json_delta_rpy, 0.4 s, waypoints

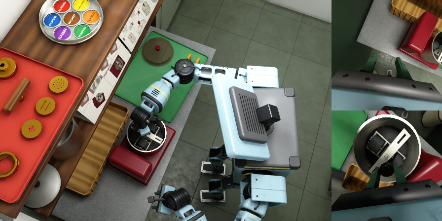R 530 -47 231, -1 -1 -100, -48 88 0, 36. L 432 301 320, 43 -5 -90, -13 -99 -1, 50. Base. Camera 417 470 1797, 0 -38 -93, -100 -7 3

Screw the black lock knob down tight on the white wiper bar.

{"right": {"position": {"x": 5.0, "y": 7.4, "z": -3.3}, "rotation": {"roll": 0.0, "pitch": 0.0, "yaw": 1.5}, "grip": 0.24}, "left": {"position": {"x": 0.0, "y": -0.5, "z": 0.1}}, "base": {"forward": 0.0, "left": 0.1, "turn_left": 0.0}}
